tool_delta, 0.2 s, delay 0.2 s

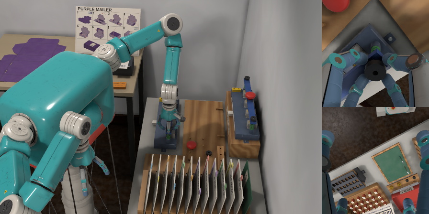R -237 986 890, 0 100 0, 98 0 20, 126, tips 0 -73 123, 72 0 123, 0 72 123, -72 0 123. L 47 1276 1450, 0 100 0, -2 0 -100, 31, tips 0 22 123, 23 0 123, 0 -22 122, -21 0 123. Base. Camera 1388, 1 62 78, 100 -1 0

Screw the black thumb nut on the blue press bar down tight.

R500500500 L500500500500500428503t500502500i500500500m500498501r498500501 B500500500
